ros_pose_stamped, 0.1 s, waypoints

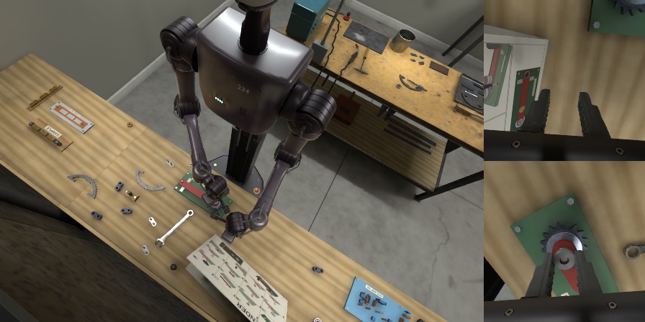R 302 65 891, 0 0 -100, 92 -38 0, 24. L 381 202 906, 0 -1 -100, -100 1 0, 33. Base. Camera 553 220 1967, -41 -13 -90, -52 84 11
right_pose: {position: {x: 0.3023, y: 0.0652, z: 0.8912}, orientation: {x: -0.832, y: -0.555, z: -0.001, w: 0.001}}
right_gripper: {position: 0.0242}
left_pose: {position: {x: 0.3808, y: 0.2022, z: 0.9057}, orientation: {x: 0.703, y: -0.711, z: 0.002, w: 0.002}}
left_gripper: {position: 0.0332}
base: {forward: 0.0000, left: 0.0000, turn_left: 0.000}

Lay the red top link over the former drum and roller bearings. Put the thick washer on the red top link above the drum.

right_pose: {position: {x: 0.3026, y: 0.0651, z: 0.8774}, orientation: {x: -0.832, y: -0.555, z: -0.001, w: 0.001}}
right_gripper: {position: 0.0187}
left_pose: {position: {x: 0.3809, y: 0.2023, z: 0.9058}, orientation: {x: 0.702, y: -0.712, z: 0.000, w: 0.000}}
base: {forward: 0.0000, left: -0.0002, turn_left: 0.000}
